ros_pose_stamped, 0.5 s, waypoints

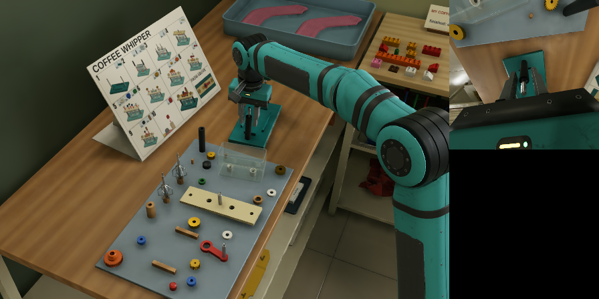R 497 -606 84, 0 -1 -100, 97 -23 0, 30. Camera 458 527 980, 7 -74 -67, -100 -10 1
pose: {position: {x: 0.4969, y: -0.6055, z: 0.0844}, orientation: {x: 0.783, y: 0.622, z: -0.002, w: 0.003}}
gripper: {position: 0.0297}

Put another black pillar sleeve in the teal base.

pose: {position: {x: 0.5086, y: -0.6004, z: 0.1554}, orientation: {x: 0.783, y: 0.622, z: -0.002, w: 0.003}}
gripper: {position: 0.0337}
